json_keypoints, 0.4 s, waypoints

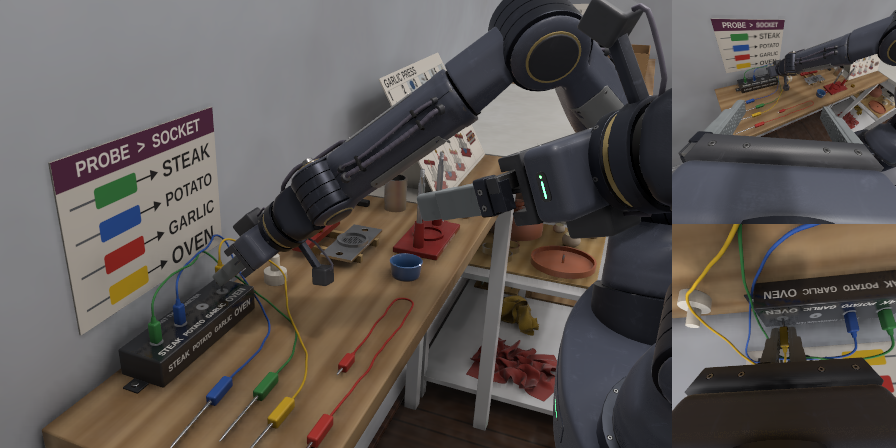R 653 -2 72, 72 -8 -69, 11 99 0, 12. L 268 246 341, 70 -59 -41, -61 -78 8, 110. Base. Camera 229 741 512, 30 -87 -39, -95 -32 0
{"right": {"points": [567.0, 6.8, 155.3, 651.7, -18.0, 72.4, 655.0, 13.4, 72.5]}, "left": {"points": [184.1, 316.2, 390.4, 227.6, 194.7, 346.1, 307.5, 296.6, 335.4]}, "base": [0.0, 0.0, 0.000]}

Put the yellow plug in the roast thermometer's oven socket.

{"right": {"points": [567.5, 6.7, 149.9, 652.3, -12.2, 66.5, 654.4, 7.7, 66.5]}, "left": {"points": [183.6, 315.9, 390.5, 227.1, 194.4, 346.1, 307.0, 296.4, 335.6]}, "base": [-0.4, -0.1, 0.000]}
